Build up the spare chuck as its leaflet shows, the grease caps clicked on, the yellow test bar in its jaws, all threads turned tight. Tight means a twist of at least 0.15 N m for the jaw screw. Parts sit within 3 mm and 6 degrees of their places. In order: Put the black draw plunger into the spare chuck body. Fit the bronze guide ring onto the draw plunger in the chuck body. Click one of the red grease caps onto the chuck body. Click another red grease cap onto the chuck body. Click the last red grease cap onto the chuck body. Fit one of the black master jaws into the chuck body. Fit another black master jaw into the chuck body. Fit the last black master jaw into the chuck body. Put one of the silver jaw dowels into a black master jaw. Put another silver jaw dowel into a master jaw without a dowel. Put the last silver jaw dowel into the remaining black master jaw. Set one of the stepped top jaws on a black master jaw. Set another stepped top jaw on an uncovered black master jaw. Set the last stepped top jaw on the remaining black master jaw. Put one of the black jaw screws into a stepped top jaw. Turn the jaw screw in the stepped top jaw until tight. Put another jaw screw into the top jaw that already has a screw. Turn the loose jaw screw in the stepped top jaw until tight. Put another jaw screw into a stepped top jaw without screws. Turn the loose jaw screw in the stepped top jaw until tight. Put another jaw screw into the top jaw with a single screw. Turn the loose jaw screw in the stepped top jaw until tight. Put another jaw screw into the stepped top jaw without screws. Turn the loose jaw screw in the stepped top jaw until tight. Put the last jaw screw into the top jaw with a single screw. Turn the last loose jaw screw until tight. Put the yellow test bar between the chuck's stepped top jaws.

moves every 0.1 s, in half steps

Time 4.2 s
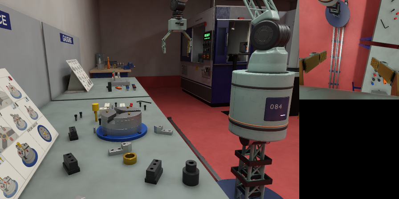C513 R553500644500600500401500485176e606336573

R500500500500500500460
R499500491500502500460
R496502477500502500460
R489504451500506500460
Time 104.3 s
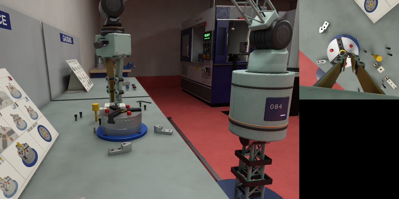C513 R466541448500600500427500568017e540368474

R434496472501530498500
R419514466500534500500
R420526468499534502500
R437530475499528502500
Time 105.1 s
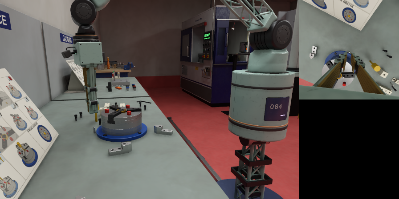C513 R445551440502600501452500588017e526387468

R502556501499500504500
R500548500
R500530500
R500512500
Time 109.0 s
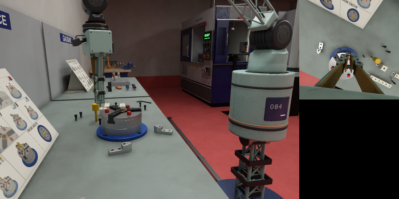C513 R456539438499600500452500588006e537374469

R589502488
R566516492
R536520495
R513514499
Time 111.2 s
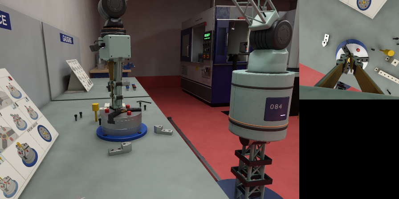C513 R470545436500600500452500587006e541371466

R500496500
R502498501
R502502501
R502506501
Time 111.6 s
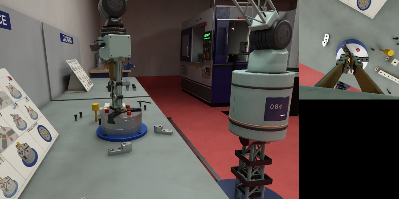C513 R470544437500600500452500587006e541370466

hold
hold
hold
R500508500
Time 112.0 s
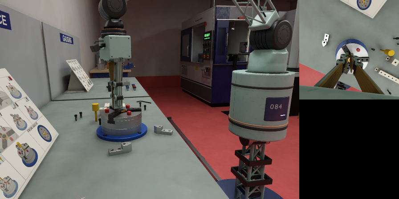C513 R470545437500600500452500587006e541371466

R500514500
R500516500
R500510500
hold
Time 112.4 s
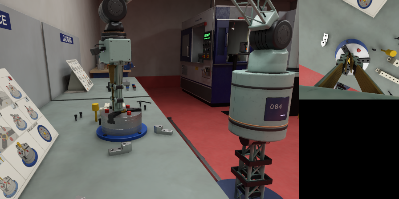C513 R470548437500600500452500587006e540372466

hold
hold
R500500500500500500511
hold
hold
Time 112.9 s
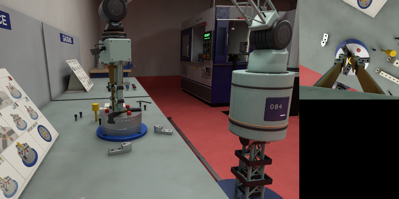C513 R470548437500600500452500587017e540372466

hold
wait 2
R500486500
R499470502500502500500
R496464516500504500500
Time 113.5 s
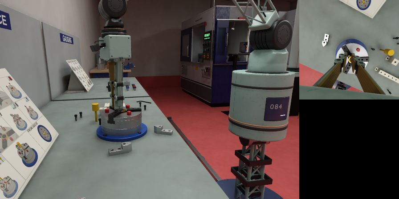C513 R470544437500600500452500588017e541370467

R490470535500510500500
R482482566500518500500
R478490593500524500500
R475500606501528498500
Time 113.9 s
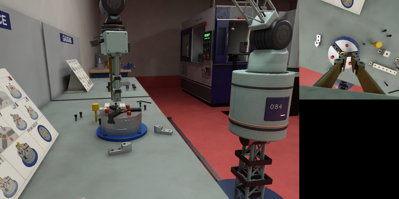C513 R466540452500600500465500594018e541367475

R474506610501528498500
R473510612502530501500
R473514612502530501500
R474516610502528501500
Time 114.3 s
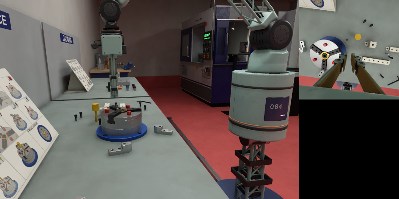C513 R461542475500600499486501599018e537368489

R472518609503528499500
R474520610504528500500
R472522609504530501500
R474524608504530501500
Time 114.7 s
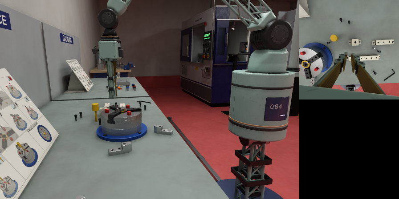C513 R455547498501600499507501600018e531371503

R474528608504528501500
R472532607504528501500
R473534606504528501500
R476538598502526501500
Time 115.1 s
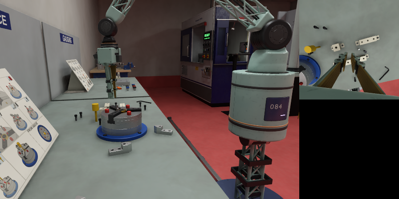C513 R450553520501600499527501596018e526377516

R479542586503522503500
R485538559503514503500
R492530531503508503500
R496516511
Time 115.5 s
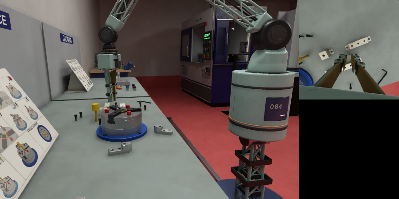C513 R447561531501600499536501593018e521384525

hold
hold
hold
hold
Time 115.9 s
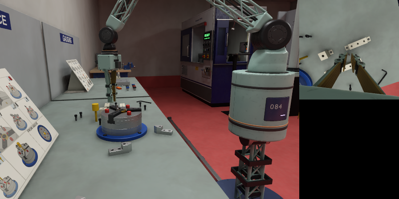C513 R447561531500600500536500593018e521384525

hold
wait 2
R509500495501486498503
R517500490501468498500
R524498482500450500500
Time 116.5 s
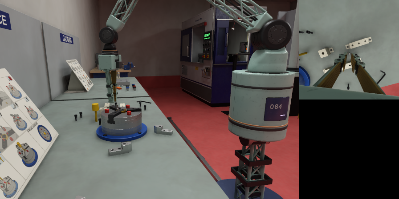C513 R449561530500600500526500597019e521383524

R530498479500440500500
R529498481500444500500
R520498487500458500500
R511498494500478500500
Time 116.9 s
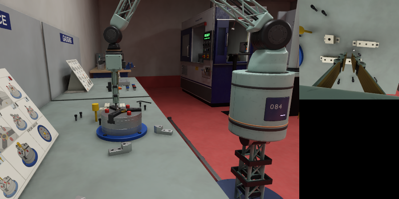C513 R454560526499600500488500599020e524380521

R505500498499492497500
hold
R498500499
hold
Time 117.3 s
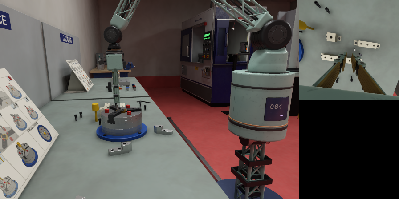C513 R455560526500600500484500599020e524380522

hold
hold
hold
R495492507
R488486519
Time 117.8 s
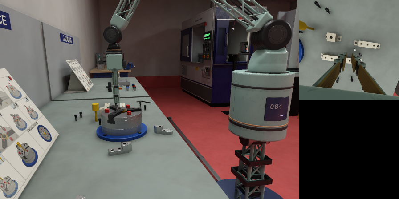C513 R454560526500600500484500599021e524380522

R472486543
R457494560
R448506572
R449514570
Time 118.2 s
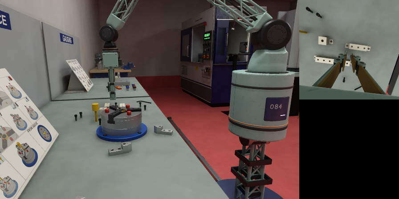C513 R447558537501600500484501599020e522384529

R464524552
R479530531
R493534512
R497534503
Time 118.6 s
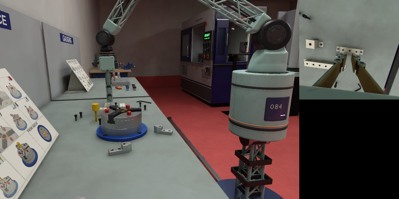C513 R441564545502600499484501599020e517391534

R500526500
R501514498
hold
hold
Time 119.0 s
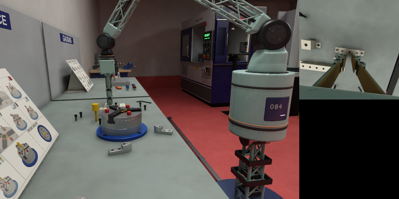C513 R441568545501600500484500599020e516393534

hold
R500500500500500500479
hold
hold
hold
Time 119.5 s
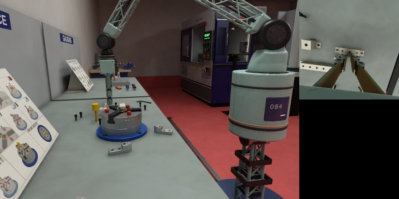C513 R441567545501600500484500599009e516393534

hold
hold
hold
hold
R500500500500500500520
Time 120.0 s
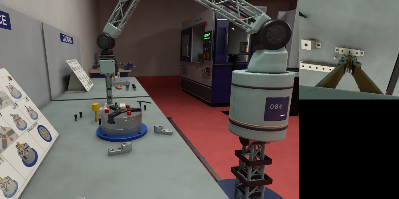C513 R441568545501600500484500599000e516393534

hold
hold
hold
hold
hold
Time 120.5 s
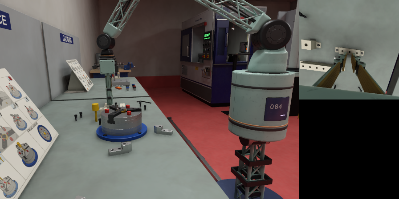C513 R441568545501600500484500599020e516393534

R500494500
R500484500
R500466500
R500450500
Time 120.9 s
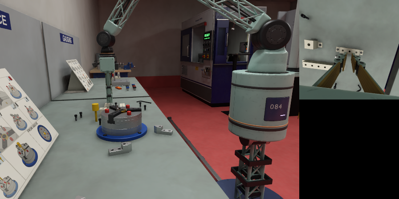C513 R441563545500600500484500599020e517390533

R502446501
R500456500
R500476500
hold
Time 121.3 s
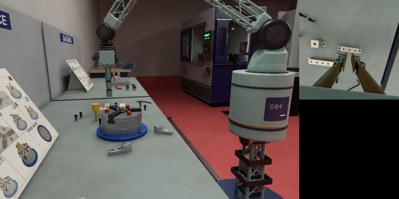C513 R441555545500600500484500599020e521385533

R500498500500500500500
hold
hold
R504506489500510500500
R510512474500520500500
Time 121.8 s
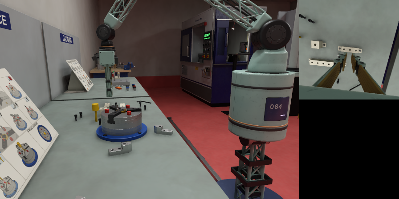C513 R442556543500600500489500599020e521385532

R522520451500534500500
R527524438500544500500
R525522443500540500500
R516516461500526500500
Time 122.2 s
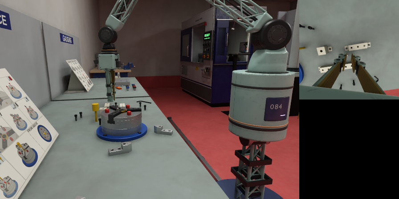C513 R447560532500600500516500599020e521384526

R509508482500512500500
hold
hold
R499500502498500499500
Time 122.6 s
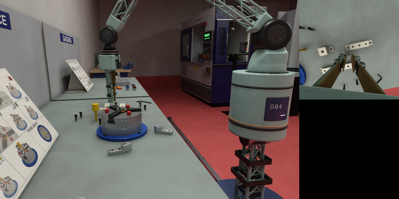C513 R447561531500600501519500598020e521384524

hold
hold
hold
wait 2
R500510500
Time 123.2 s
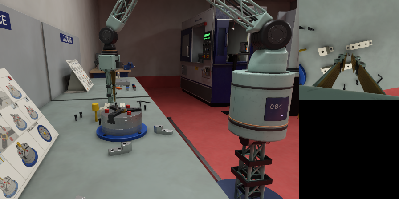C513 R447561531500600500519500598020e521384525

R500522500
R500530500
R500530500
R500522500500500500500
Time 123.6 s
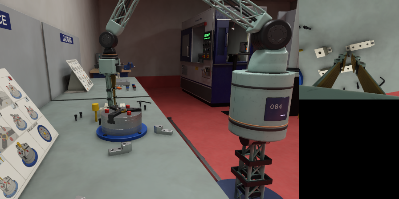C513 R447567531500600500519500598020e518388525

R500514500
hold
hold
R498500499500500500480
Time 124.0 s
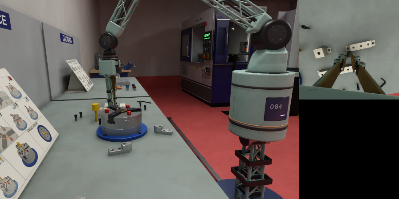C513 R447568531500600500519500598020e518389525

hold
R500500500
hold
hold
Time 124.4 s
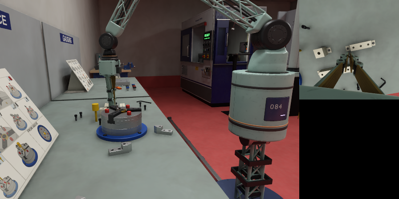C513 R447568531500600500519500598006e517389525

hold
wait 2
R501488496
R504472491
R513456467
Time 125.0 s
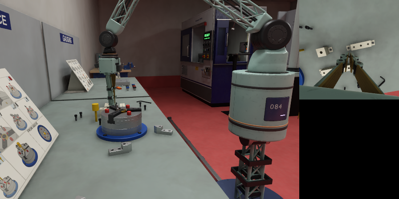C513 R448564530500600500519500598006e519387524

R524450441
R531450416
R536452404
R539458397
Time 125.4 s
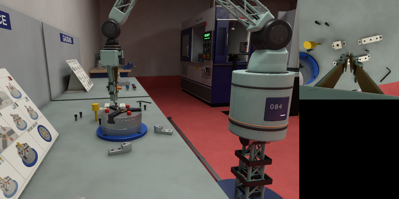C513 R454554512499600501520499598006e526377514

R540460395
R540464395
R539468395
R540470393
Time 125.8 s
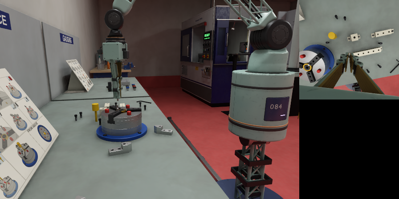C513 R463547490499600501520499598006e534369500

R541470391
R541474391
R541478391
R541480391
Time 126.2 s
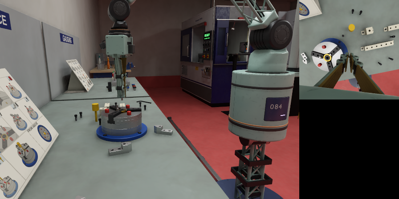C513 R471541468499600501520499598006e541364486

R541484391
R539492395
R535502406
R524512434
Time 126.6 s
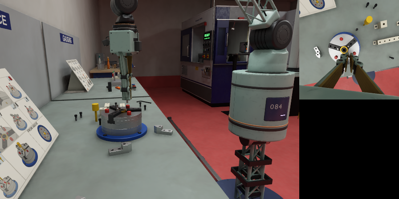C513 R479540447499600502519498598006e547362474

R514518465
R505514487
hold
hold
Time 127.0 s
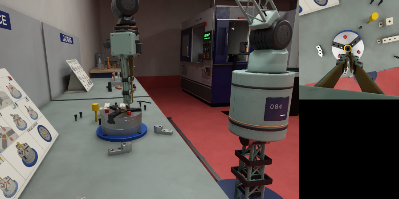C513 R480542445500600500519500598006e546363471

hold
hold
hold
R498506499
R498512499
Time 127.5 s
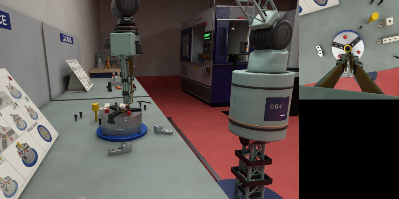C513 R480543445500600500519500598006e546364471

R500514500
R500510500
R500508500
R500506500
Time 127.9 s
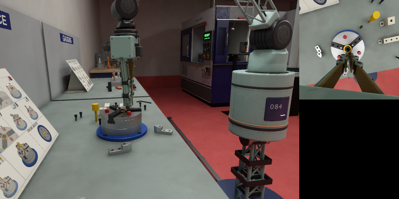C513 R480545445500600500519500598006e545365471

R500504500
hold
hold
R500506500
R500514500
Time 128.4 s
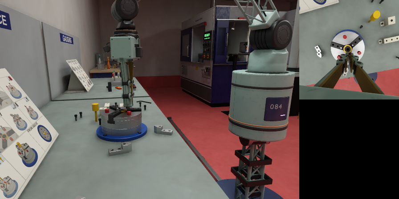C513 R480546445500600500519500598006e544366470

R500516500
R500510500
hold
hold
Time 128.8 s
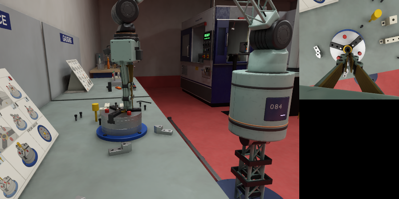C513 R480548445500600500519500598006e543367470

hold
R500500500500500500511
hold
hold
hold
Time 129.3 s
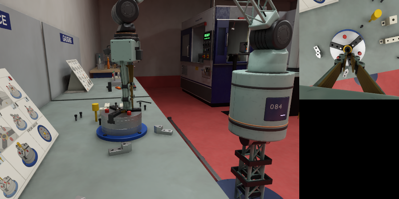C513 R480548445500600500519500598018e543367470

hold
hold
R498484499
R503470499500500500523
R519462495500502500500
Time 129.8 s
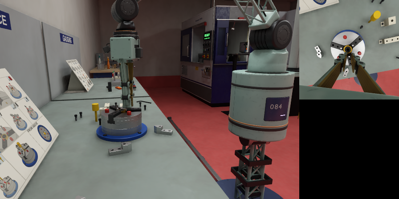C513 R480545445500600500519500598018e545365471

R542470491500506500500
R575482485501512498500
R600496482501516498500
R608520478501516498500
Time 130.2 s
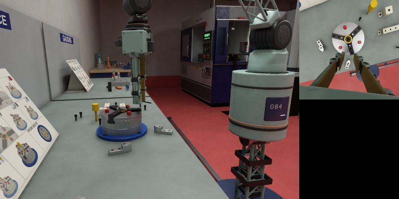C513 R494541442500600500527500596041e554358469

R601544480501514498500
R578570483501512498500
R554582489499508497500
R527572496
